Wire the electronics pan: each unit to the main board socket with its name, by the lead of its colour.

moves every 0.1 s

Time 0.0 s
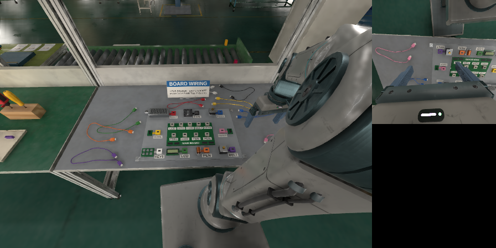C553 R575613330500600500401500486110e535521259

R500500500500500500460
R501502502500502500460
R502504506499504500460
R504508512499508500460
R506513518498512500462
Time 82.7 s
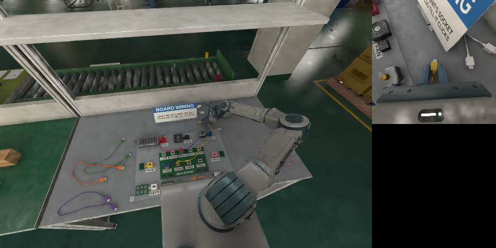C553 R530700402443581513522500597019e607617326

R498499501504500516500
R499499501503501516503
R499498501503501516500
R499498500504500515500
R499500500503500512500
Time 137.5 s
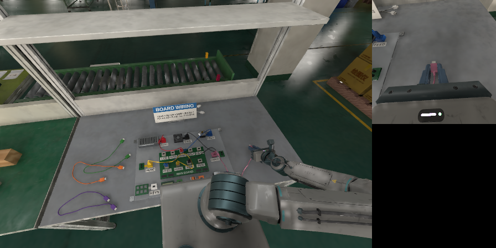C553 R602695349487565574598500518017e623591249

R495468502490500498500
R490464504489500498500
R482464508488500498500
R473467512487500498500
R464475515487500497500
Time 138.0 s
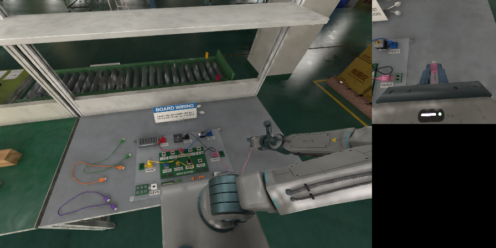C553 R592676353489581558598500517016e607557270

R459485517487500497500e441454565
R458492517488500498500e441466562
R459496517489500498500e446477552
R457498514488500497500e446484545
R454499512488500497500e445487538
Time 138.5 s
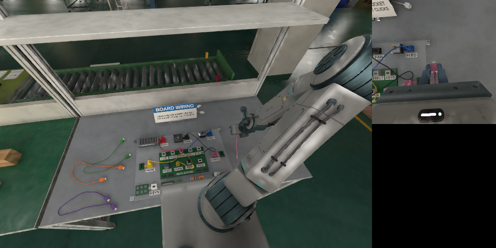C553 R569673362493592539599500517016e577539301

R451499507488500498500e447490530
R451499503488500498500e455494522
R452499498487500498500e465496515
R452499494487500497500e472499512
R452499490488500497500e478500510
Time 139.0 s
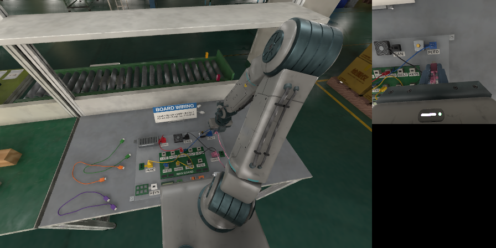C553 R542672362498599516599500517016e554536312

R453499487488500498500e484502510
R454499485488500498500e486504511
R454499484487500498500
R453499484487501498500e490509517
R453499485488501498500e491512519
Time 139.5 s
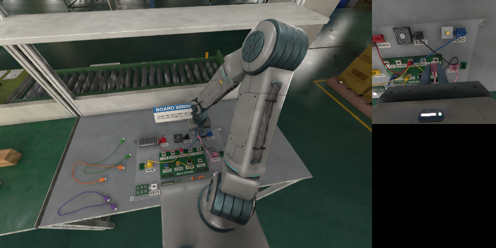C553 R516672354502600493599499516016e546539319

R454500485488500498500e494516522
R454500485488500499500e493519525
R454502485488500499500e493524529
R455506485488500498500e492530533
R459513487488500498500e491538536
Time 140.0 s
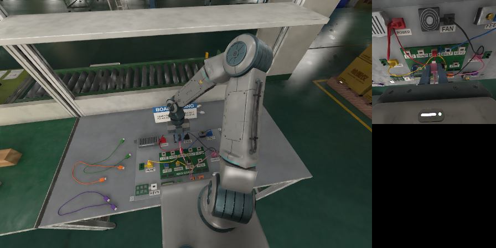C553 R491674345505595471599499516016e541550334

R465521489487501498500
R477525493487501498500
R487526496488500499500e494542527
R495522498489500499500e504543524
R499517500489500498500e506540520
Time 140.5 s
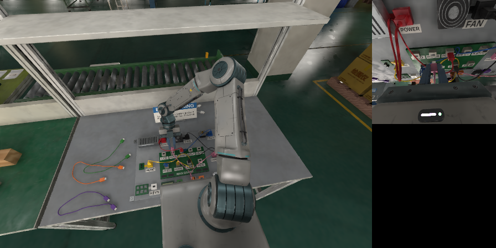C553 R482685342508587451599500516016e537573351

R500511500489500498500
R500506500491500499500e503525510
R500503500495500499500e505517506
R500501500498500500500
R500500500499501500500
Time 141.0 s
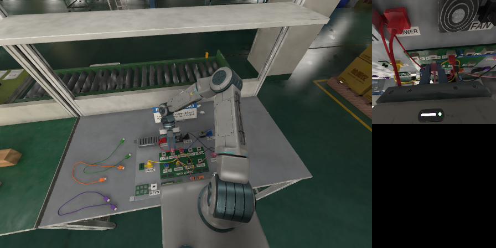C553 R481689343509579439599500515016e539585355

hold
hold
R500503500498500500500
R499506499496501500500
R499507500
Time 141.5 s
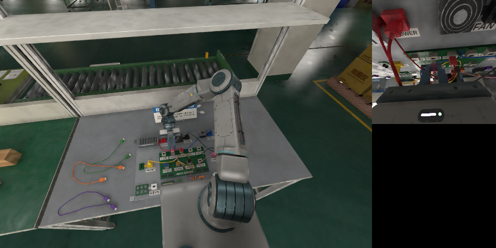C553 R481691342509577436599500514016e540588356

R500506500
R500505499
R500505500
R500505501
R500506500e501507502
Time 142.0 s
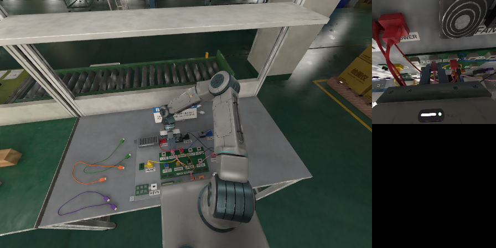C553 R481693343509576436599500514016e539591357

R500510500502500500500
R500514500
R500515500503500500500
R500513500
R500514500
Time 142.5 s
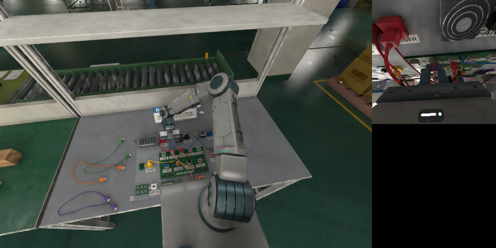C553 R481695343509576436599500514017e538593358

R500513500
R500507500502501501500
R500501500501501500500
R500500500500500500500
hold
hold
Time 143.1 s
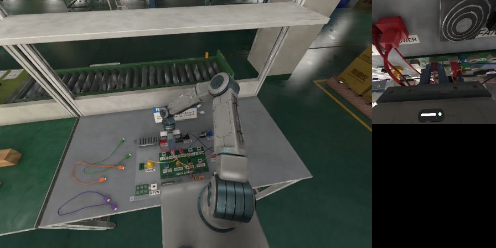C553 R481695342509576436599500514016e539592358

R500500500500500500511
hold
hold
hold
R500499501
R500496503
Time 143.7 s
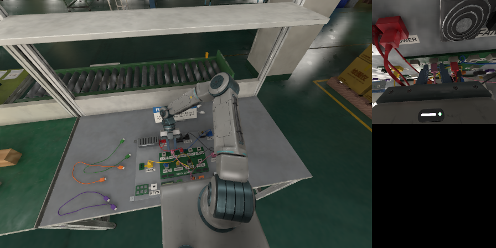C553 R481695342509576436599500514027e539592358

R499492506
R499486510501502500500
R499479512501504500500
R499471511501507500500e519489495
R500466511502511500500e531493494
